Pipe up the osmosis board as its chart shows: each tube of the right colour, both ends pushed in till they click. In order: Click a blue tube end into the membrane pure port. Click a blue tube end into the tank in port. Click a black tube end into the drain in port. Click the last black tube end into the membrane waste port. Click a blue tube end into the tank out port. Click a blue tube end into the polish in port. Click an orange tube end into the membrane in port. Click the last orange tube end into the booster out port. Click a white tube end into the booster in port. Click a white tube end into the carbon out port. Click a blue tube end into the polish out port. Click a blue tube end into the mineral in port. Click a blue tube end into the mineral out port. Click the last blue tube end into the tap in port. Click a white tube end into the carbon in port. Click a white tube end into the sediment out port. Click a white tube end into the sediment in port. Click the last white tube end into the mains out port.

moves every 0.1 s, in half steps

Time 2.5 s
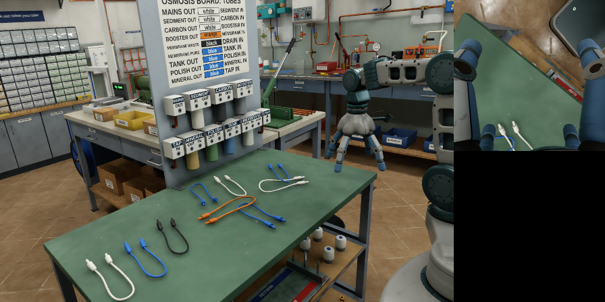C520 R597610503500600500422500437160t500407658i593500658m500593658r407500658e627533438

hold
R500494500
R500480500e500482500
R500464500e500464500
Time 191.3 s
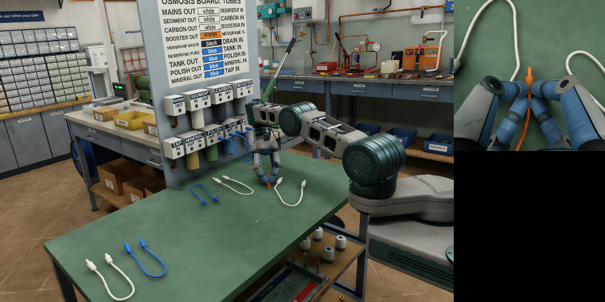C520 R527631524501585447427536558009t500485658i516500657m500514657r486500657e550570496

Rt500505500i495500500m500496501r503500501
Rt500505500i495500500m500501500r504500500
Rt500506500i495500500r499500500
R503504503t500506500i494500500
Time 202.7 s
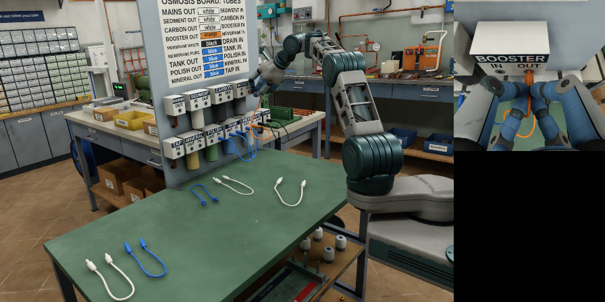C520 R526562585449568552584552515004t500487656i513500655m500510659r489500659e580534488

Rt500503498i496500498m500488494r511500494
Rt500502499i498500499r511500494
R497500503
R494498506
R492498510
R490498511
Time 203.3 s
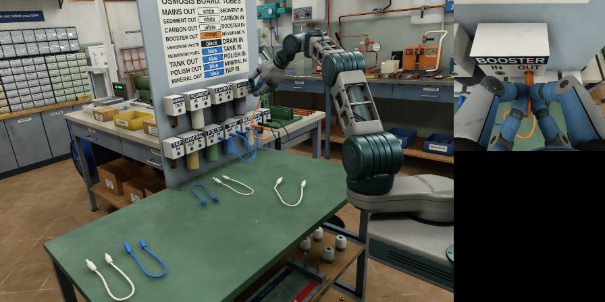C520 R526561586449569552584552515004t500487656i513500655m500510659r489500659e580534489

R488498510
R487500512
R484502514
R484502514
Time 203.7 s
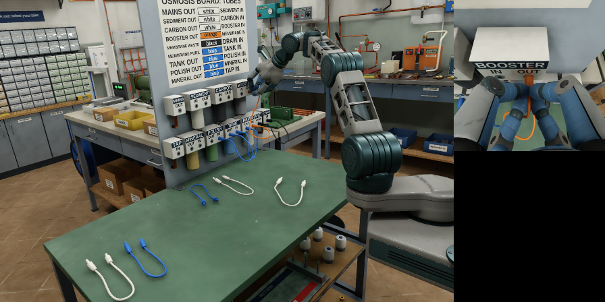C520 R525561587449569552584551515003t500488656i513500655m500510659r489500659e579535491

R487500512
hold
hold
hold
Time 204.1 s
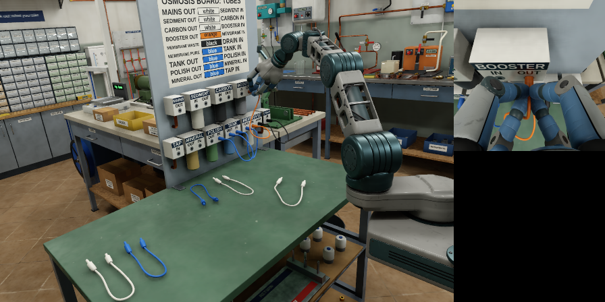C520 R525561587449569552585551515003t500488655i512500655m500510659r489500659e579535492

R494502506
R499500502t500496501i503500501m500496497r504500497
R506498494t500487502i513500503m500511499r490500499
R514490486t500482502i518500503m500518498r480500499
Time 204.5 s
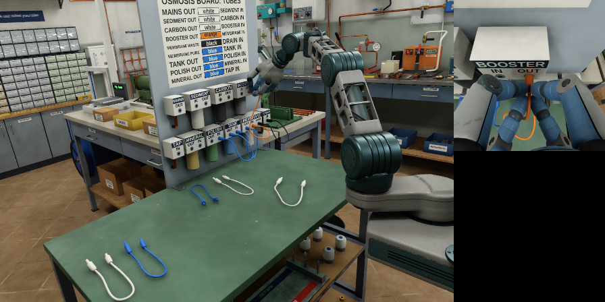C520 R525561586449568552584552515015t500480657i519500656m500515658r485500658e580534490

R524476475502500501500t500484501i516500502m500521499r479500499
R531464467t500491500m500515499r486500499
R534472459498502499500m500507500
R535484449494506500500r499500500
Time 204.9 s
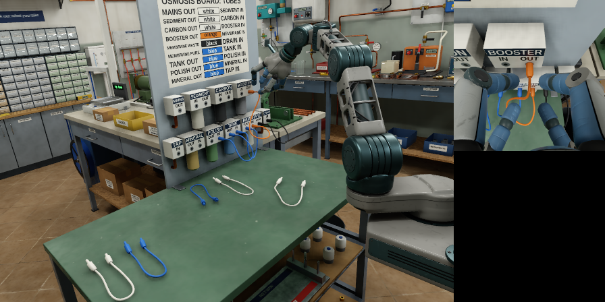C520 R532555579449568553584552514045t500468657i531500658m500532657r468500657e582530483

R537494428490510503500
R536500411488516504500e512476409
R530508405487522506500e510480391
R522516404487526508500
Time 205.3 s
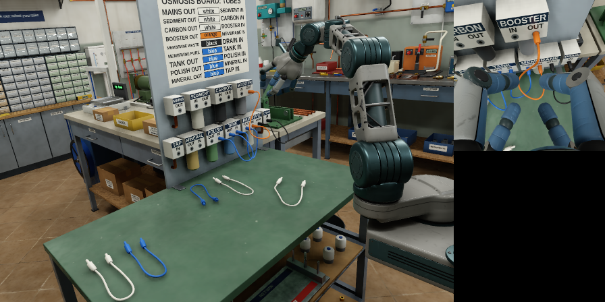C520 R539556560452570553582557499045t500468657i532500658m500532657r468500657e585525464

R514526403486528510500
R504534401488530510500
R489548400490528509500
R477560405492524505500
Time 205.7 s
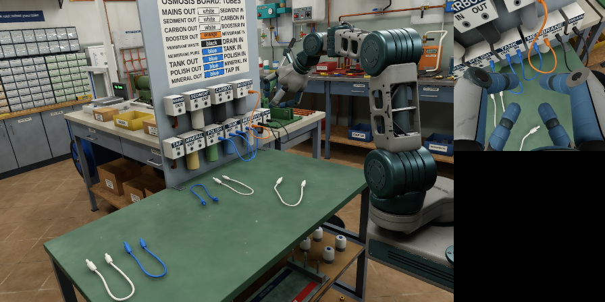C520 R538564540457570557575563479045t500468657i532500658m500532657r468500657e588520438

R464572417492520499500
R448578432493514495500
R434582448497510490500
R427584461500506487500
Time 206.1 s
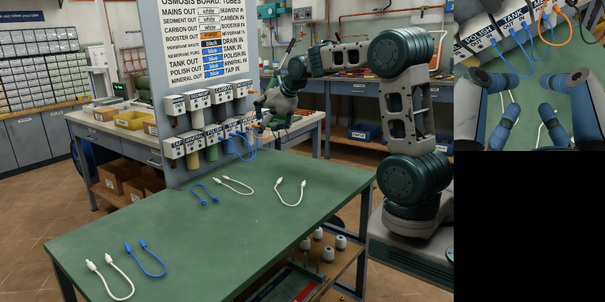C520 R528580527465574558575559470045t500468657i532500658m500532657r468500657e589520428

R422586474503504486500
R418588485505502485500
R417586495506500483500
R416584502507500486500e418550534
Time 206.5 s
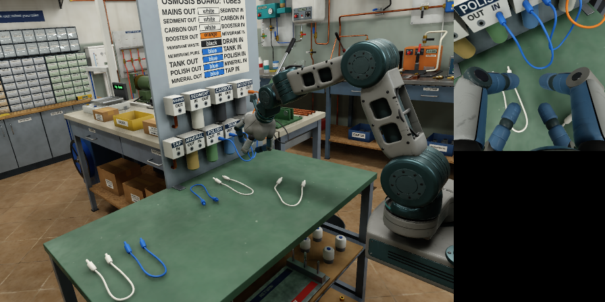C520 R511598524474575560581551470045t500468657i532500658m500532657r468500657e576524434

R420584509505498487500e416554538
R428582512502496490500
R443570516498496493500
R462556512498496495500
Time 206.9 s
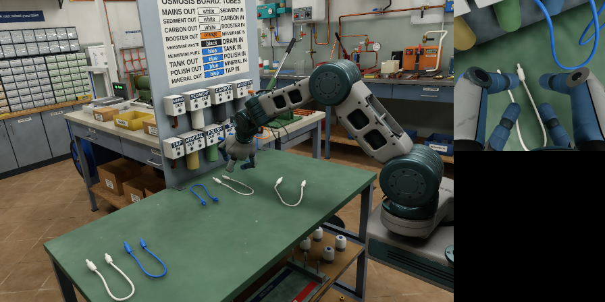C520 R498614527479577560585545472045t500468657i532500658m500532657r468500657e560535442

R481530506
R493512502
hold
hold
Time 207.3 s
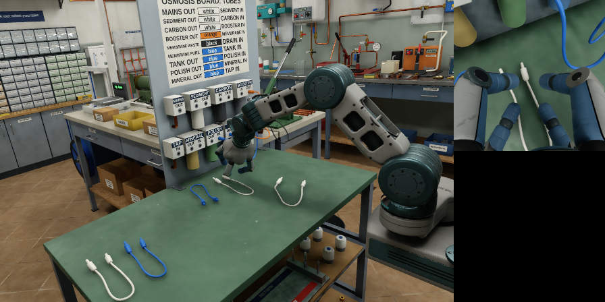C520 R496617527479577560585545473045t500468657i532500658m500532657r468500657e557537444

R495508515500488500500t500505500i494500500m500495500r505500500
R490518528498476499500
R489526536498470499500m500495500r505500500
R488530534498466499500i497500499m500498499r503500499
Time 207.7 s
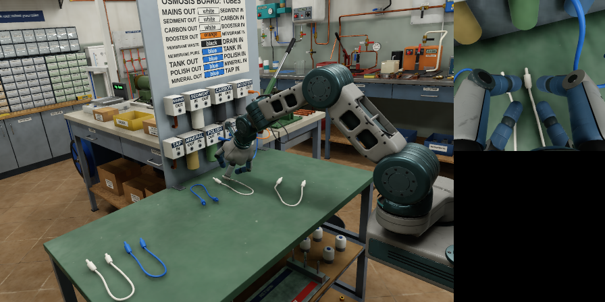C520 R494621532470578555589544487035t500472657i526500658m500527657r473500657e558538449

R490532528497466501500t500504498i493500497m500493497r507500497
R492536523497468501500t500502500i497500499m500497499r503500499
R496538516499480502500t500504499i493500498m500493498r507500498
R497536508t500502502i499500502m500499502r501500502
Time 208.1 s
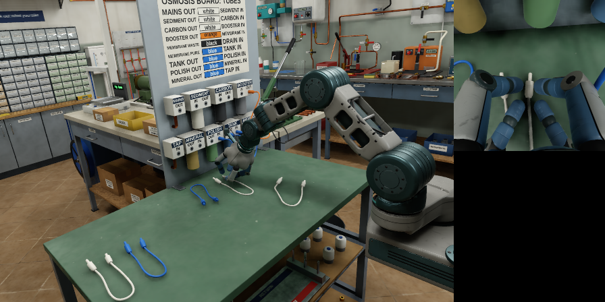C520 R492629536460578548590544503027t500476657i521500656m500522655r479500655e559540458

R500526500t500503501i498500502m500499502r501500502
R501512498t500503501i498500502m500499502r501500502
R503510497t500506500i496500500m500498501r503500501
R503510497t500506500i494500500m500497501r503500501
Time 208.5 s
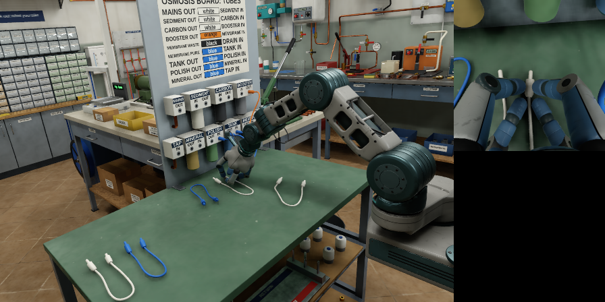C520 R492631536460578548589545503018t500481658i518500658m500518656r483500656e558541459

R503510497t500506500i494500500m500497501r503500501
R503510497t500506500i495500500m500498501r503500501
R503510497t500506500i494500500m500497501r503500501
R503510497t500506500i494500500m500497501r504500501
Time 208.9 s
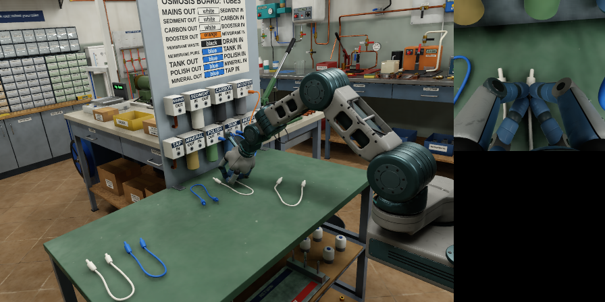C520 R492631536459577548589545503007t500488658i512500658m500514657r486500657e559541459

Rt500506500i494500500m500496501r504500501
Rt500507499i493500499m500495500r499500500
Rt500508499i492500499m500497500r499500500
Rt500509498i491500498m500499499r499500499
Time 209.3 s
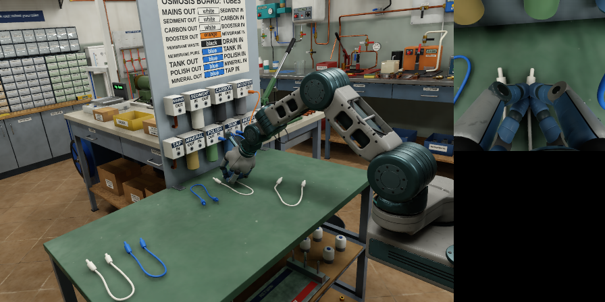C520 R493631535459577549589545503004t500490660i511500660m500513658r487500658e559541458

R505506498t500507496i491500495m500494497r507500497
R508498496t500511494i486500492m500488495r512500495
R512488496
R514476497r512500495
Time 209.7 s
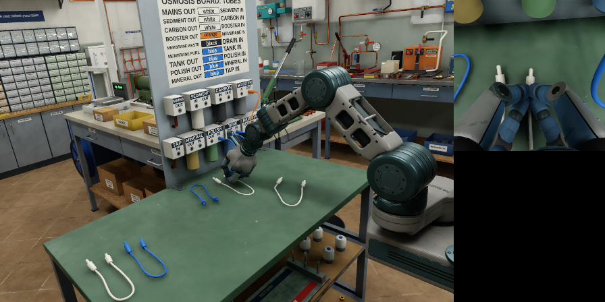C520 R494629535460578548589545503002t500491660i510500660m500512659r488500658e560540458

R517468495i486500492r512500494
R518468496t500509496i488500494m500490496r510500496
R516472497t500509495
R511478500m500490495
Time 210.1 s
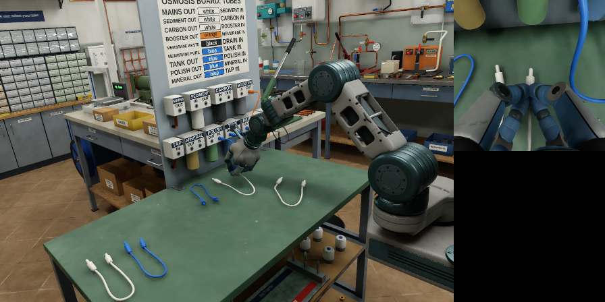C520 R498623534460578548589545503002t500491660i510500660m500512659r487500659e563536455

Rt500510494i486500493m500489494r512500494
R503496499t500511494i485500492m500487493r513500493
Rt500512494i483500491m500486492r514500492e501508496
R500500500t500513493i482500490m500485492r516500492
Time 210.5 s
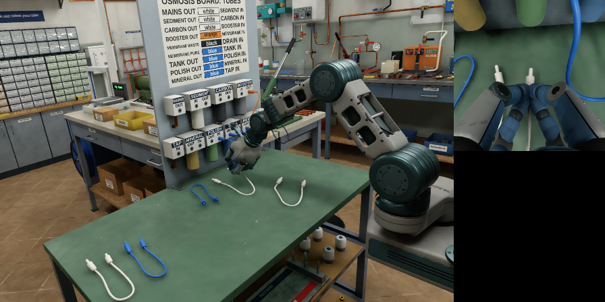C520 R498622534460578548590544503002t500491659i510500660m500512659r488500659e564536454

Rt500514493i481500489m500484491r517500491
Ri480500489m500483491
hold
R508492496t500510495i486500493m500489494r511500494
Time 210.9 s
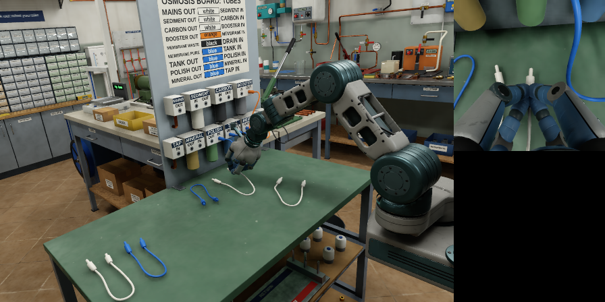C520 R498622534460578548590544503001t500491660i510500660m500512659r488500659e564536454

R521474488502502501500t500509495i488500494m500491495r510500495
R540452478501504503500
R563436467499506504500
R581430463496506505500t500510495i487500493m500490495
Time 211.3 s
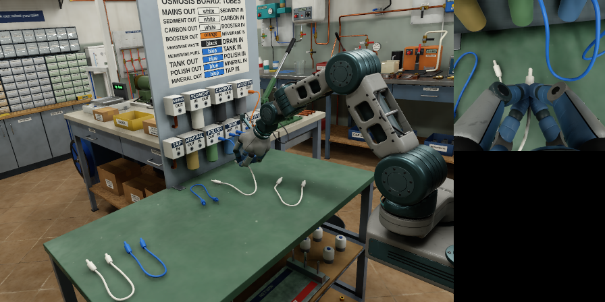C520 R508611529459577550588547500002t500491659i510500660m500512659r488500659e572530447

R588426462494506506500t500511495i486500492m500488494r512500494
R592424463491506507500t500512494i484500491m500487493r514500493
R594424468490506509500t500513493i483500490m500485492r515500492
R596424475490506509500i481500490m500484492r516500492
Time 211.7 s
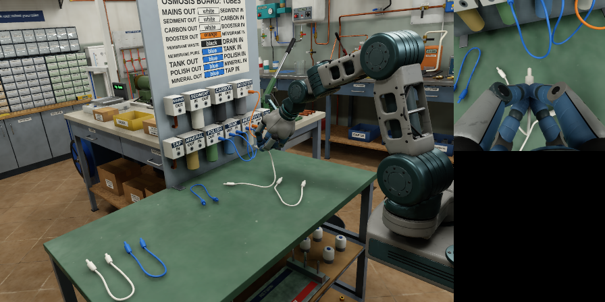C520 R527595521456576548585552494002t500491660i510500660m500512659r488500659e587521433

R595422483491508507500t500514493i480500489m500483491r518500491
R593418495492506505500
R589416513t500514492
R577418534494496498500r517500490
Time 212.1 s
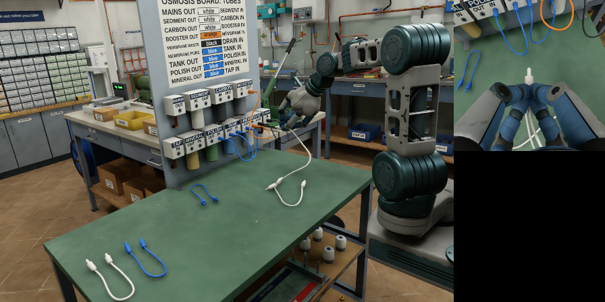C520 R546578521455576546583555489001t500491660i510500660m500512659r488500659e593518424

R552424561497488490500e474502567
R529436585501480485500
R502452601505474485500
R480464603509472488500
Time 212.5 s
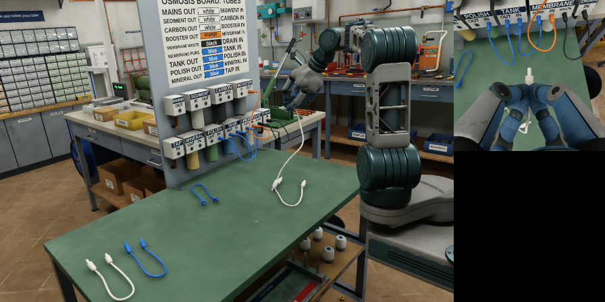C520 R550565538457580541588547503001t500491659i510500660m500512659r488500659e588519442

R454472605512478491500
R434476602511486498500
R422478593508492501500
R420480586
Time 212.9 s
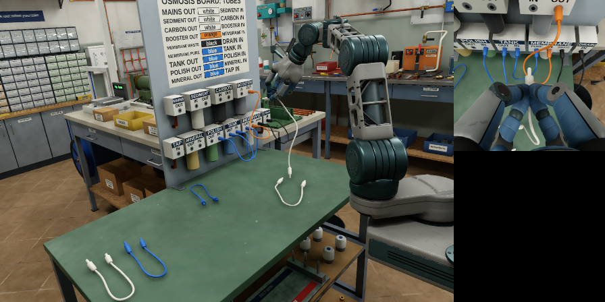C520 R537560559455579542589543514001t500491659i510500660m500512659r488500659e584523466

R423484578
R433486569
R445488557
R462490540
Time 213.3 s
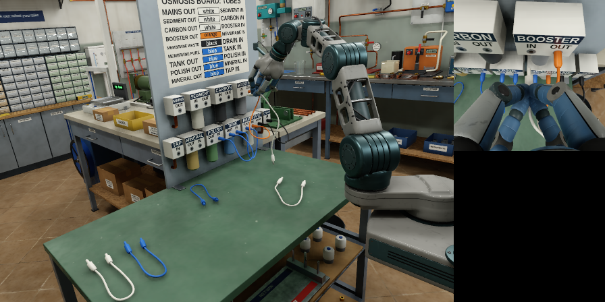C520 R524558572455579542589543514001t500491659i510500660m500512659r488500659e579528485

R480494520e492512527
Rt500513493i482500490m500485492r515500492e497508508
Rt500510495i486500493m500489494r511500494
Rt500509496i488500494m500491496r509500496
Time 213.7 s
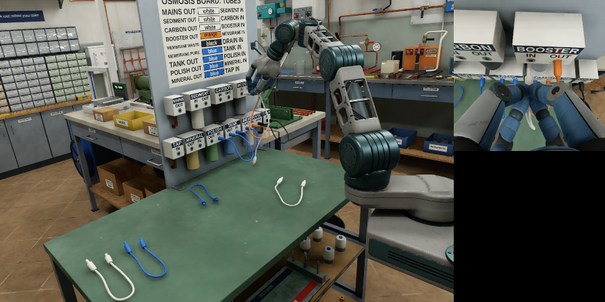C520 R522557573455578542589544514002t500491660i510500660m500512659r488500659e578529488

hold
Rm500490495r510500495
Rt500510495i487500493
Rt500511494i485500492m500488493r512500493
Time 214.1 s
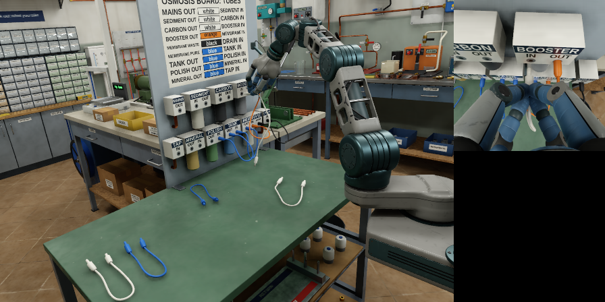C520 R522557573454578542589544514002t500491660i510500660m500512659r488500659e578529488

R498500499t500512494i483500491m500486493r514500493
R495500502503504503500t500513493i482500490m500485492r516500492
R494500506506510506500t500510495i486500493m500489495r511500495
R492500505506512506500i487500493m500490495
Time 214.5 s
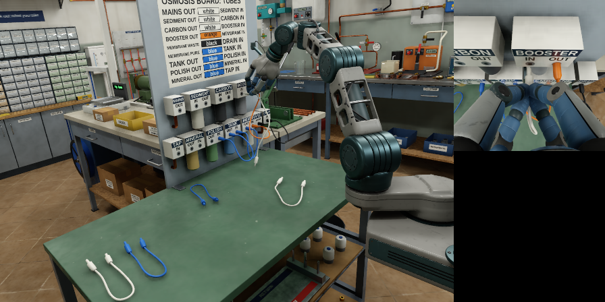C520 R521557574454576546588546511002t500491660i510500660m500512659r488500659e577530486

R492502505505510504500i485500493m500488494r512500494
R495506509t500512494i484500491m500487493r514500493
R495508507502502501500t500513493i482500490m500485492r515500492
R496508505t500512494i484500491m500487493r514500493
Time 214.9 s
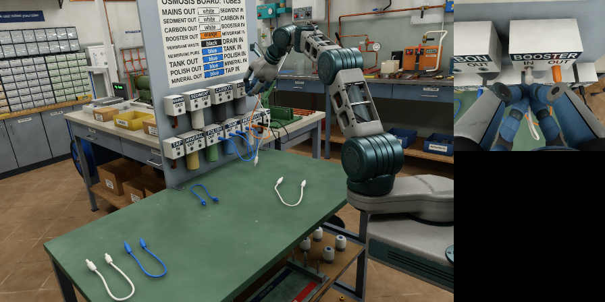C520 R520559576454574549587548509002t500491660i510500660m500512659r488500659e576531483

R497508503t500509495i488500494m500490495r510500495
R496504505
R496500505
hold
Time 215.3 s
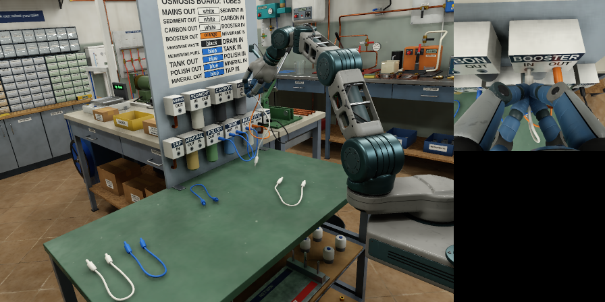C520 R519559576455574549588547509002t500491660i510500660m500512659r488500659e575532484

hold
hold
R497500503
R494498506
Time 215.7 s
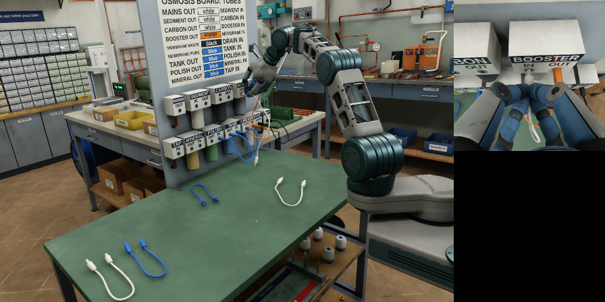C520 R519559577455574549588547509002t500491660i510500660m500512659r488500659e575532484

R493498508t500510495i487500493r511500495
R491500507i486500493m500489494r511500494
R494500506t500505496i492500494m500493495r507500495
Rt500495498i502500496m500501497r499500497
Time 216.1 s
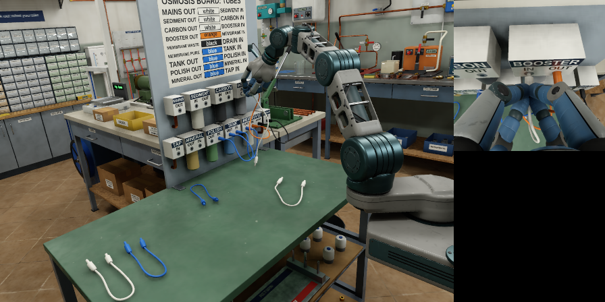C520 R518559578455574549588547509003t500490659i510500660m500512658r488500658e575532485

Rt500491498i509500498m500507499r493500499
Rt500490499m500507499r493500499
Rt500494500m500506500r494500500
Ri503500500m500503500r497500500
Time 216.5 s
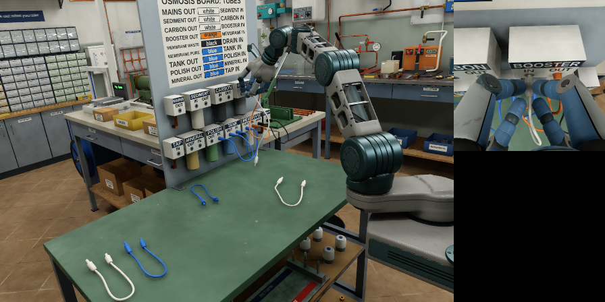C520 R517559578455574549588547509020t500481658i518500658m500520657r480500657e575532486

Rm500501500r499500500
hold
R501504498505498504500m500499500r501500500
R503510499508496507500
R503510497509496510500
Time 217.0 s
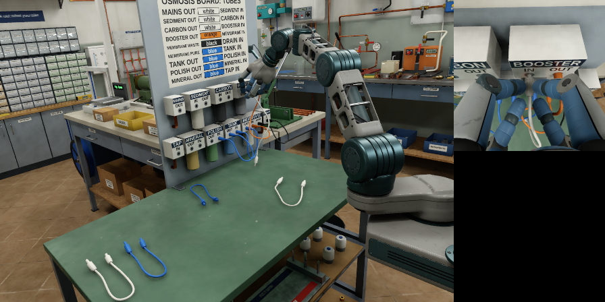C520 R518560578452572551586549512020t500481658i519500658m500520657r480500657e575532483

R504510499508496507500e508506484
R503508499505496504500
hold
hold
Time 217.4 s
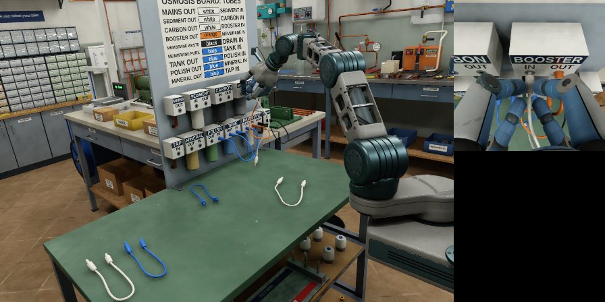C520 R518561578448568552584552516019t500481658i519500658m500519657r481500657e577533481

Rt500505500i494500500m500495500r505500500
hold
Rt500506500i494500500m500495500r505500500
Rt500501500i499500499m500495500r505500500
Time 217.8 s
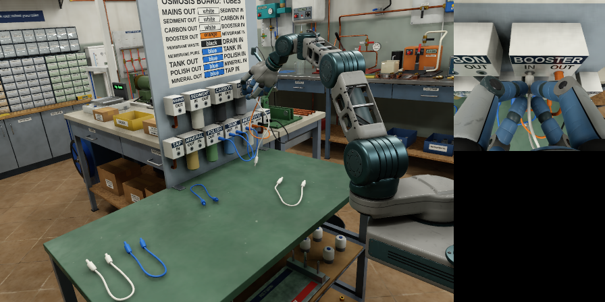C520 R518561578448568552584552516011t500485658i516500659m500515657r485500657e576533481

Rm500495500r505500500
Rm500495500r505500500
Rm500494499r506500499
Rm500493499r502500499
Rm500492499
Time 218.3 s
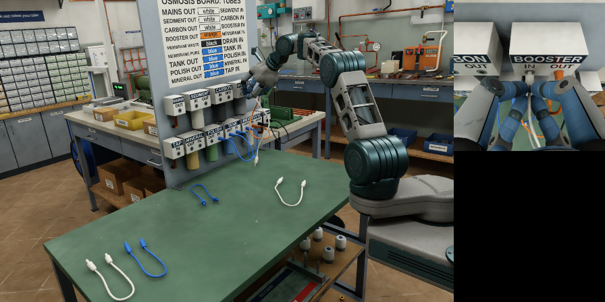C520 R518561577448568552584552516008t500485658i516500657m500512660r487500659e577533481

Rt500504498i496500498m500493496r507500496
Rt500507496i491500496m500489493r512500494
Rt500507497
Ri493500497m500490494
R496498505t500503499r511500495
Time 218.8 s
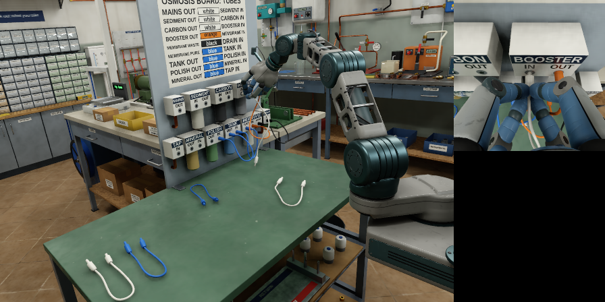C520 R518561577448568552584552516003t500488656i513500656m500511658r487500658e577533481

R493498508
R490498509
R490498511
R487500512
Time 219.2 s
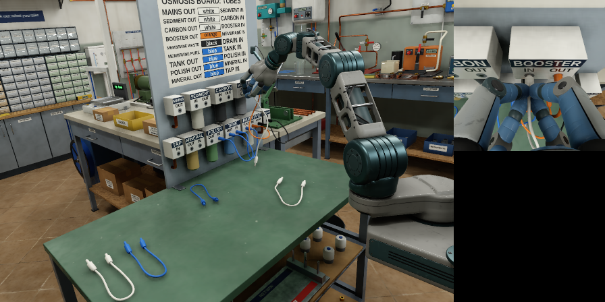C520 R517560578448568552584552516003t500489656i512500656m500511658r488500658e576533482

R486502514
R487502512
R488500510
hold
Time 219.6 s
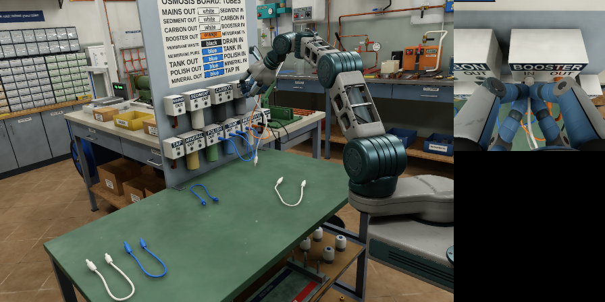C520 R517560579449569552584552515003t500489656i511500656m500511658r488500658e575534484

hold
R494502504i496500498m500490495
R500500500t500496500i502500500m500497497r503500497
R507498492t500487501i512500501m500511499r490500499
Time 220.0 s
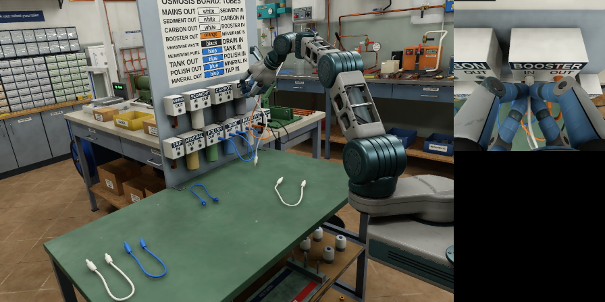C520 R517561579448568552584552516006t500487656i513500656m500512658r487500658e576533483

R514490484t500486500i519500501m500520499r482500499
R527474473t500483502i518500502m500520500r481500500
R533466467t500496501i505500501m500507500r493500500
R542480460500504500500t500488501i511500500m500511500r489500500
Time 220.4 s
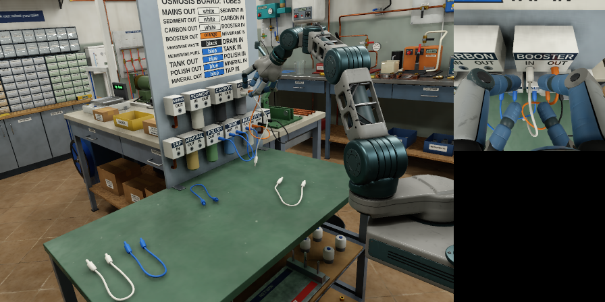C520 R522556573448568552584552516038t500472658i529500658m500529658r471500657e578530478

R547502451497506501500t500479500i520500500m500520500r480500500
R552532438496504501500t500475500i525500500m500525500r475500500e526488427
R555560437494504500500
R552580438492504497500
